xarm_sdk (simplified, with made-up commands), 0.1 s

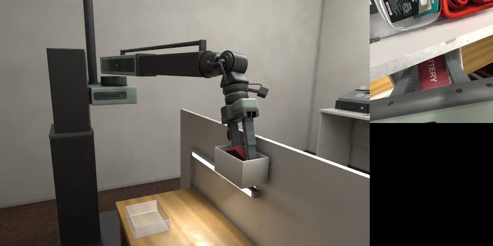R 225 -970 256, -5 -37 -93, -1 -93 37, 51. Camera -183 -1506 484, 40 89 -21, 92 -40 1
arm.set_servo_cartesian([225.1, -970.4, 255.8, 158.3, 2.6, -1.7])
arm.set_gripper_position(396)

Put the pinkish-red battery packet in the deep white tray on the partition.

arm.set_servo_cartesian([225.0, -970.5, 256.9, 158.3, 2.6, -1.7])
arm.set_gripper_position(512)
